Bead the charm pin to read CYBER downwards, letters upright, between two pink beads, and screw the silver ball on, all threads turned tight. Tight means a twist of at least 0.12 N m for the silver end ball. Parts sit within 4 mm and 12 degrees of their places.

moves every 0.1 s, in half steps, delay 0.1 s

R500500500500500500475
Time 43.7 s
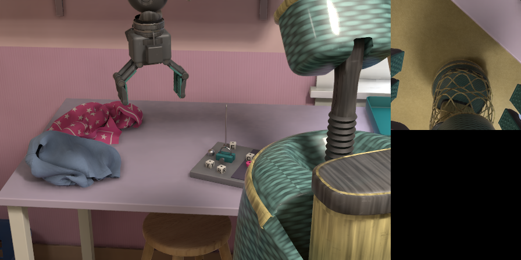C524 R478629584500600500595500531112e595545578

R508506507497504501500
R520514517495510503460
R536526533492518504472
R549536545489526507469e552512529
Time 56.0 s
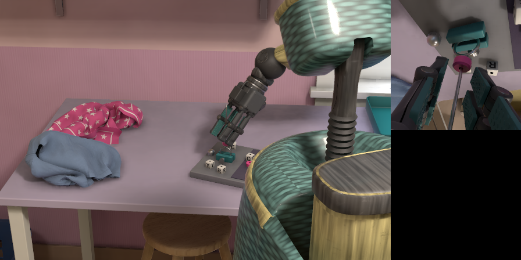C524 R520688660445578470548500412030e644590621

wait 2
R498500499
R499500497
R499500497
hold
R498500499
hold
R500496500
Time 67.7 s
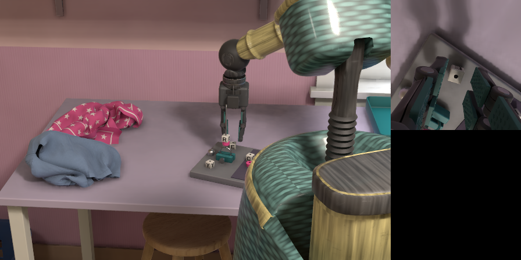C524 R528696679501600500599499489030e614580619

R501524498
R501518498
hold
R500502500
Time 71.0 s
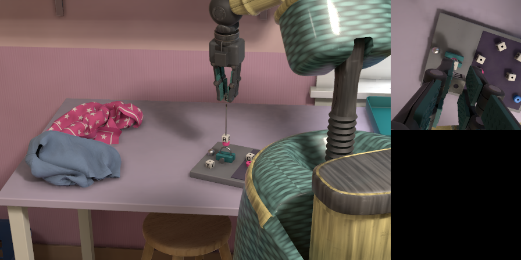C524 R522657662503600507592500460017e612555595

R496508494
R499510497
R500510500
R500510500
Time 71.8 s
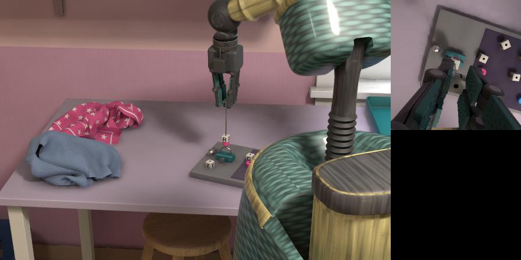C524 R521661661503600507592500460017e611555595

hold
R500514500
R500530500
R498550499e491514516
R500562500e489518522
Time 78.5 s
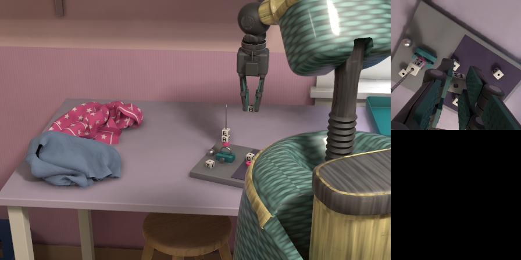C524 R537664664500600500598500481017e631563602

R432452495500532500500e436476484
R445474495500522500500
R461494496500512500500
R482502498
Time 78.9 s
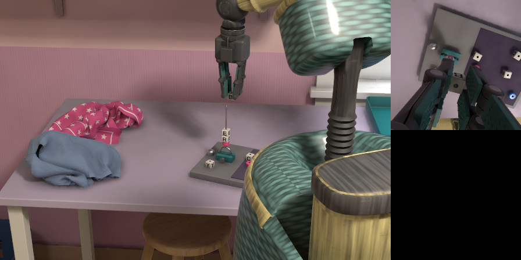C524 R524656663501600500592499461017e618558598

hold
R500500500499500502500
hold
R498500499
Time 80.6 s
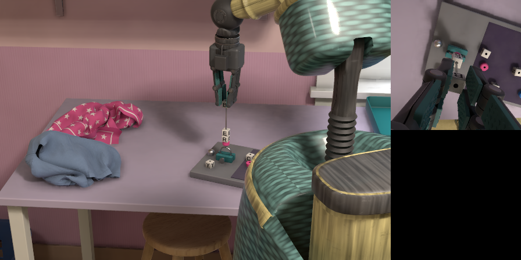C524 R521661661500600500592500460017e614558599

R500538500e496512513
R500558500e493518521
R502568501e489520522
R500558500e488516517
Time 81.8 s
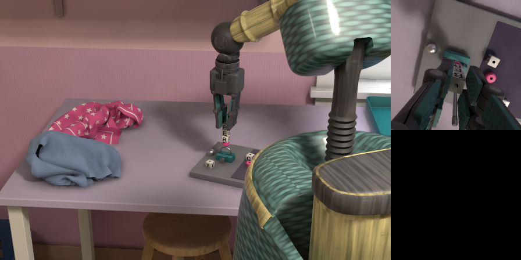C524 R522678661500600500592500460018e611563604

hold
hold
hold
R500478500
R498454499500502500500
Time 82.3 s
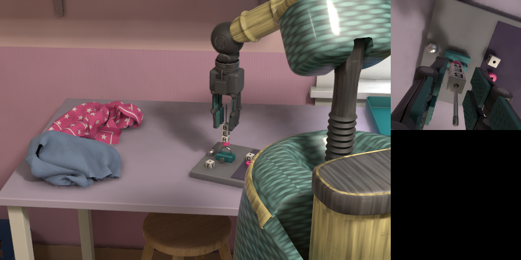C524 R522678661500600500592500460030e611563604

R492426491500506500500e507476473
R483414482500510500500e502470467
R472432470501510498500e488470467
R462468461501510498500e473478474
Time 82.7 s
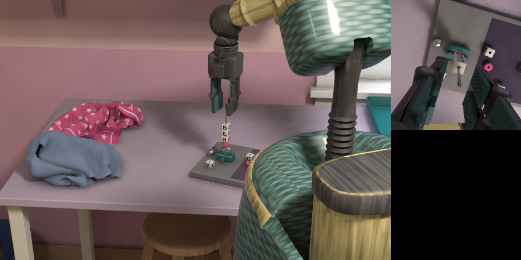C524 R520664659500600500590500456030e613558599

R457520459500512500500
R460562460500514500500
R469590467500516500500e449512509
R476600477500516500500
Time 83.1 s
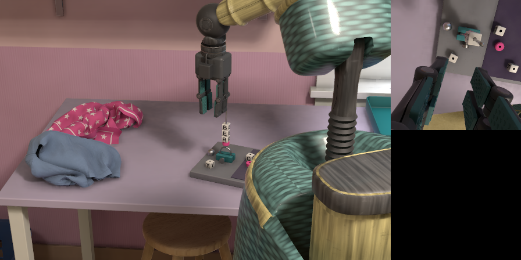C524 R512666651500600500586500448030e604555595

R487602487499514502500
R494594492499512502500e461524523
R497570495500508500500e472522521
R501546498500504500500
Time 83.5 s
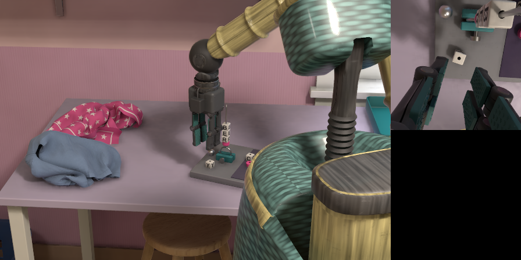C524 R508689647500600500579500439030e592561600

R500522500
hold
hold
hold
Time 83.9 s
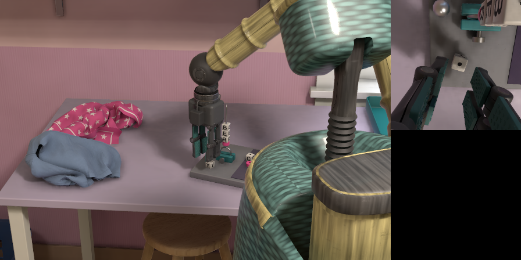C524 R508694647500600500578500438030e591562601

R498510499
R498520499500502500500
R500528500
R500528500
R501524498
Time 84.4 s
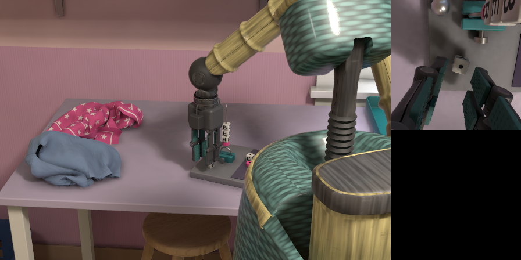C524 R508698647500600500578500437030e588564602

R500516500
R500508500
hold
hold
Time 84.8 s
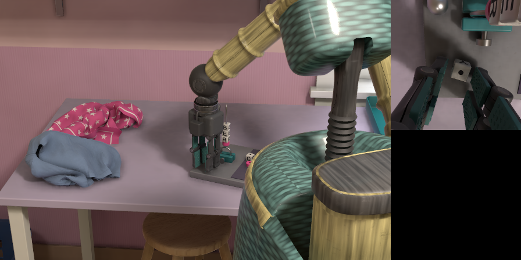C524 R508701647500600500578500437030e587565603

R498498499500500500482
hold
R500500500
hold
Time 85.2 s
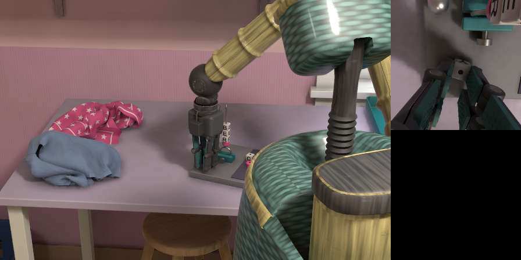C524 R508701647500600500578500437017e587565603

hold
R500500500500500500493
hold
R501500498500500500504
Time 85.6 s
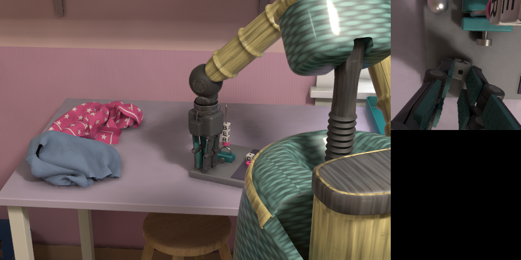C524 R508701647500600500578500437017e587565603

hold
hold
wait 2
R500480500e513494498
R500456500500498500500e522486490
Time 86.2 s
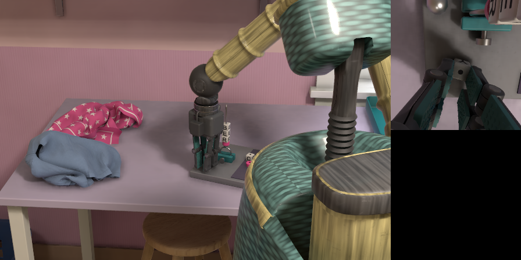C524 R508701647500600500578500437017e587565603

R502424501500494500500e533476481
R501402503500488500500e543470476
R504392506500484500500e549472478
R510394509500482500500e551476479
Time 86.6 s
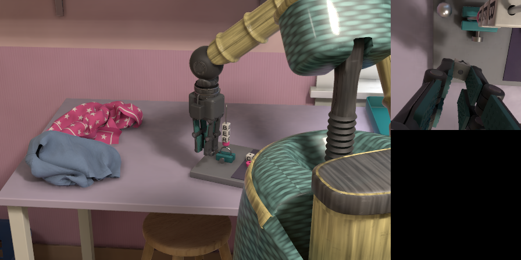C524 R508686647500600500581500441017e595560599

R517396514500480500500e554482484
R525400521500480500500e554486488
R538418533498484499500e552494496
R547444543499486497500e549502505
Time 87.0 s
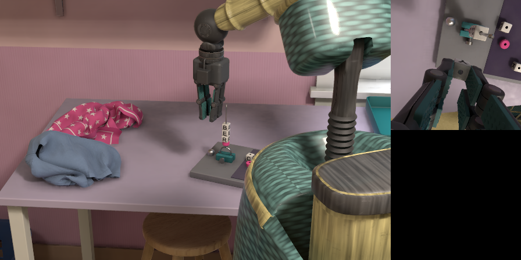C524 R513661651499600501589501455017e609555595

R542476539501490498500e537508510
R531498529
R515504513
hold
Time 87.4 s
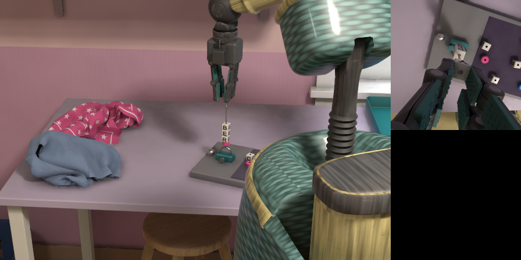C524 R520656658500600500592500460017e615557597

R500500500
hold
hold
R497504497
R494506492
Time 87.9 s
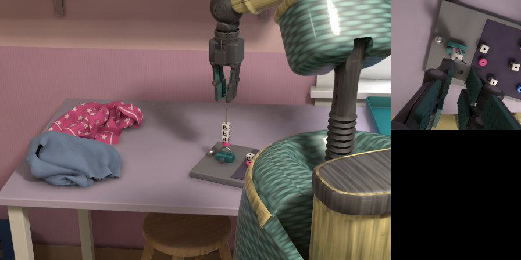C524 R521657659500600501591500460017e615557597

R494506492
R494506492
R497508495
R499510497
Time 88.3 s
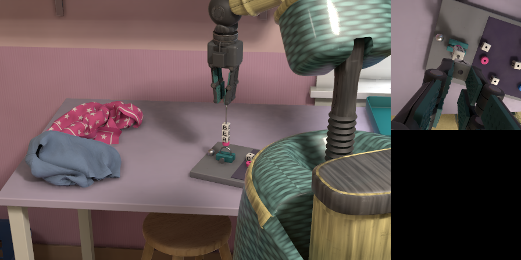C524 R520658657500600501591500460017e614556596

R498512499
R498512499
R500510500
hold
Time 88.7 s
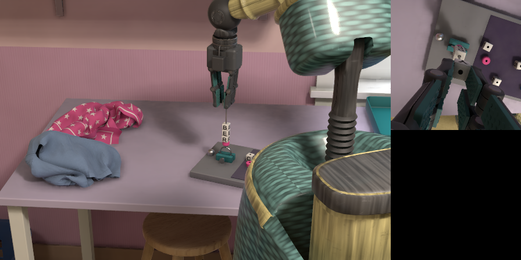C524 R520661657500600500591500460017e613557597

hold
R498500499
R498512499
R500526500
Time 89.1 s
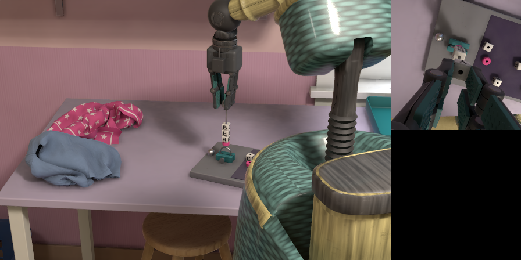C524 R520661657500600501591500460017e613557597

R500542500e497514516
R501548498
R500542500
R500528500
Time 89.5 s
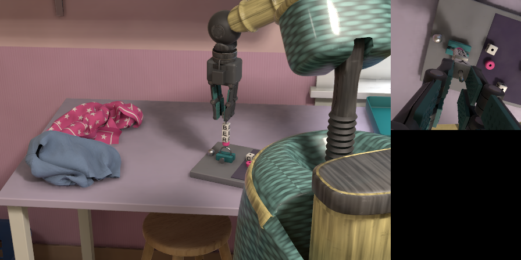C524 R520671657500600500591500460017e612559600

R500514500
hold
hold
R499498497500500500513
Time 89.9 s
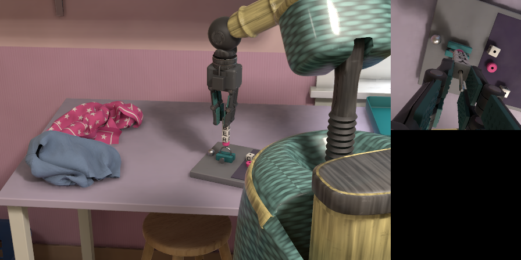C524 R520673657500600501591500460017e611560601

hold
hold
hold
hold
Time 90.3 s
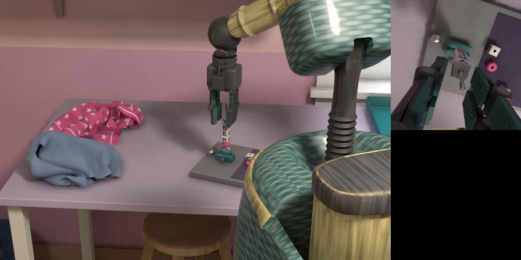C524 R520673657500600500591500460030e611560601

R500500500
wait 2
R500478500
R502454501
R512430502500502500500e527484481
R527422507500504500500e540484479
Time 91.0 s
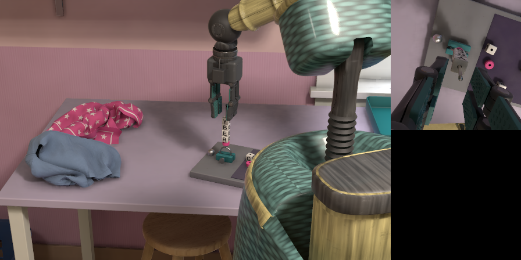C524 R521664657500600501591500459030e614558598

R546446513500504500500
R560484517500504500500
R565532519498506499500
R562570518498506499500e534520517
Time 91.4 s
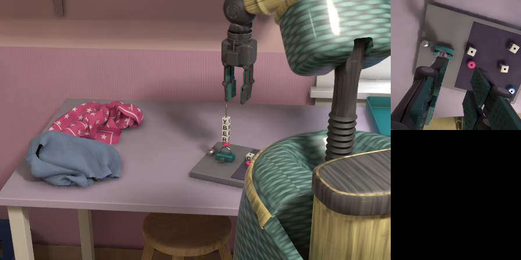C524 R531658660500600501590501456030e621556595

R548594513500508500500e518526529
R531602508500508500500e500526532
R514602502501506498500e483526532
R504596501501504498500e475526532
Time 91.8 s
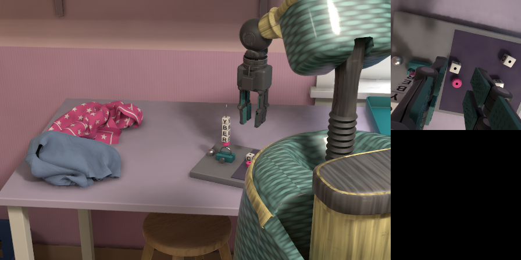C524 R540679663500600500587500451030e626561601

R500572500500504500500e479520525
R501546498
R501520498
R500504500
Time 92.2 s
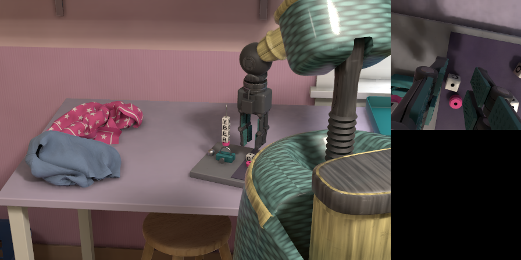C524 R541693663500600500586500449030e621566606

hold
hold
R500510500
R500520500
R500528500500502500500
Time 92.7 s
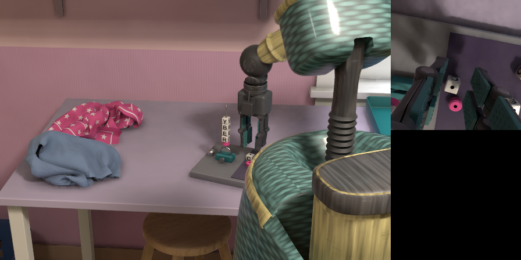C524 R541695663500600500586500449030e621566607

R500530500
R501524498
R498516499
R498508499
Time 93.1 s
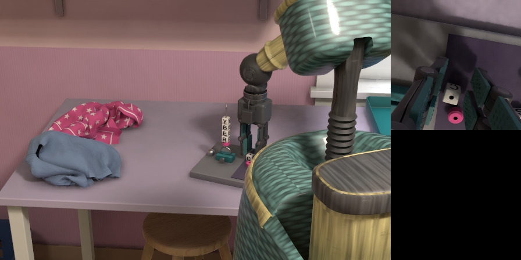C524 R541700663500600500586500449030e618568609

Re505504504
hold
R500500500500500500483
R500500500
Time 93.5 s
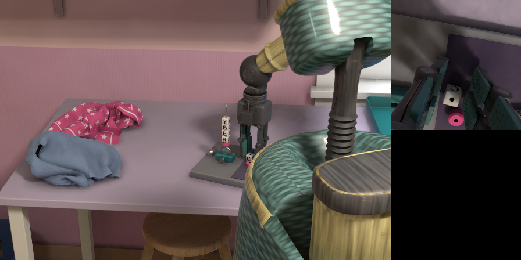C524 R541701663500600500586500449030e618569609

hold
hold
R500500500500500500493
hold
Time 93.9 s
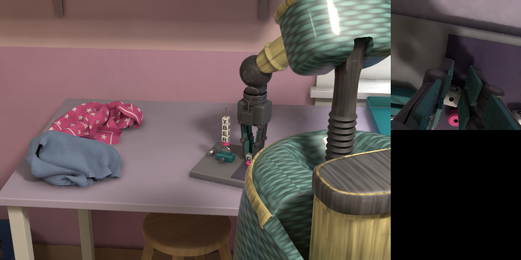C524 R541701663500600500586500449017e618569610

hold
hold
R501480498
R501456498500498500500
R498426499500496500500e525478474
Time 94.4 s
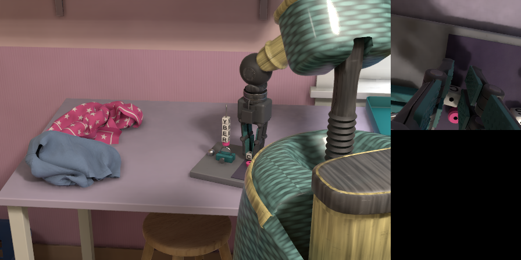C524 R541698663500600500586500449017e619568609

R498406499500494500500e531474470
R496396501500492500500e529472467
R491396503500492500500e522476469
R477398505500492500500e508480475
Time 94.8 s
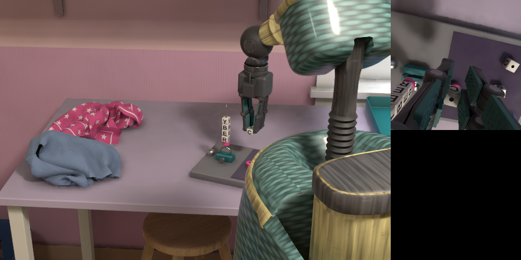C524 R540675663500600500589501454017e626561601

R468404509500492500500e493484483
R450420511498492499500e473492493
R441442514498492499500e456500505
R445472514e456504511
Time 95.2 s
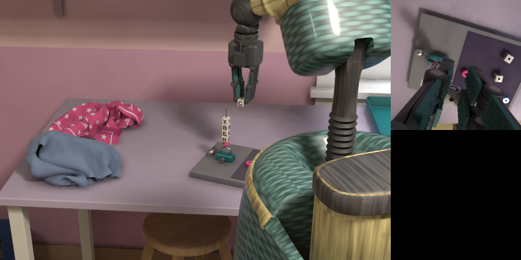C524 R532658665500600500591500459017e624559598

R458494512e467506512
R477502505502500501500e481506507
Re495502503
hold
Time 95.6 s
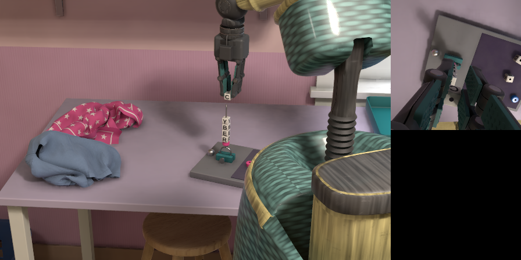C524 R525657667500600500592500460017e617560600

hold
hold
R497504497
R496506492
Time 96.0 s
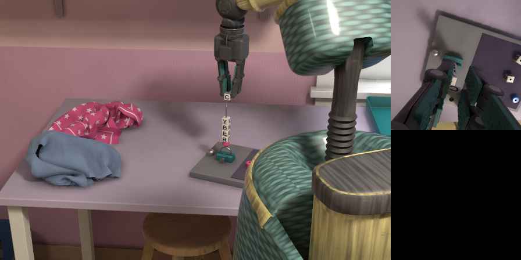C524 R525657667500600500592500460017e617560600

R494506492
R494506492
R496506492
R497508495
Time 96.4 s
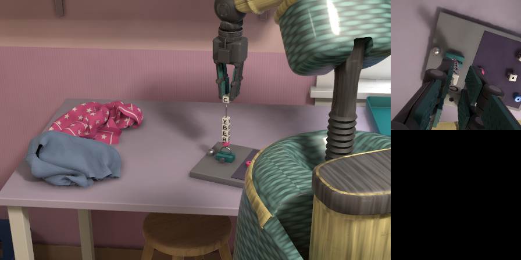C524 R523658665500600500592500460017e616559600

R499510497
R500512500
R500510500
R500508500
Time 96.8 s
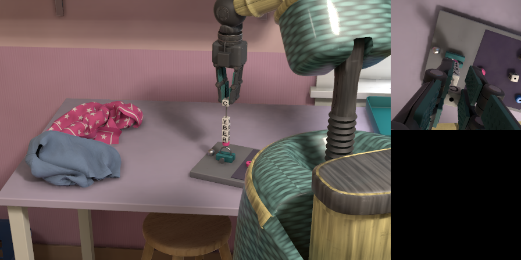C524 R523661665500600500592500460017e615560600

hold
hold
hold
R498516499
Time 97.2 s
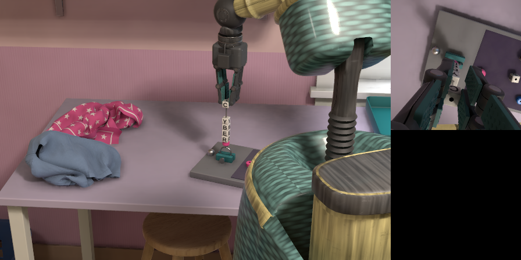C524 R523661665500600500592500460017e615560601

R498532499
R500538500
R500530500e500512513
R501516498
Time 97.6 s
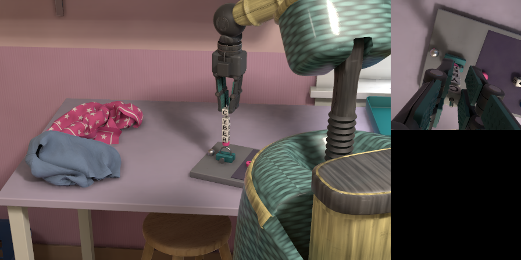C524 R523668665500600500592500460017e614561602

hold
hold
hold
R498500499500500500513
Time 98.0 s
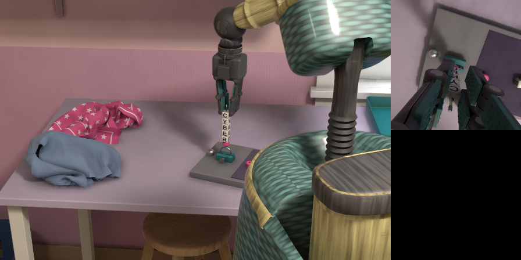C524 R523669665500600500592500460017e614562603

hold
hold
hold
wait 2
R500480500
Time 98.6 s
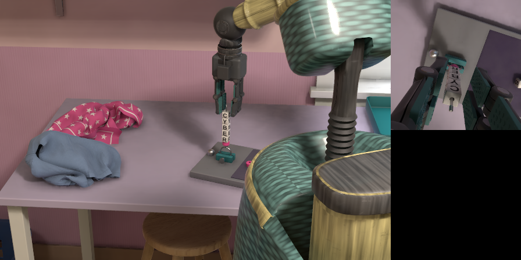C524 R523669665500600500592500460030e614562603

R503462499
R513448487
R523450476
R538474462e545480472
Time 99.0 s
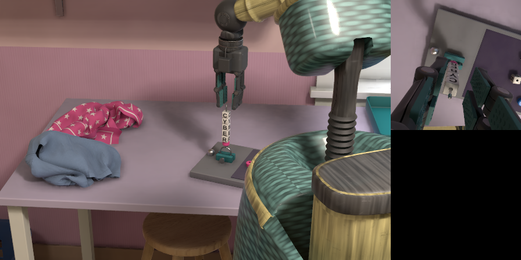C524 R525661663500600500592500460030e618558598

R546508454e549486478
R546546456e538494487
R538572462e523504501
R526590473e506512514
